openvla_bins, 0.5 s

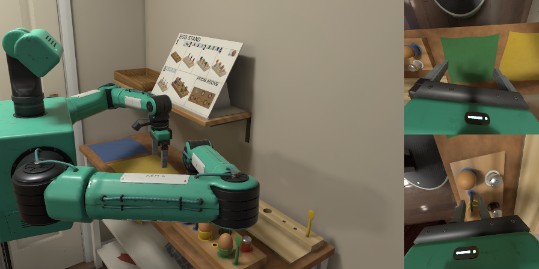R -17 247 1141, -3 93 35, 81 -19 56, 30. L -161 89 1336, -4 93 35, -39 -34 86, 110. Base. Camera 741, 3 -93 -35

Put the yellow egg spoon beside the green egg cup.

135 88 112 128 128 128 69 128 128 128 128 128 128 255 128 128 128
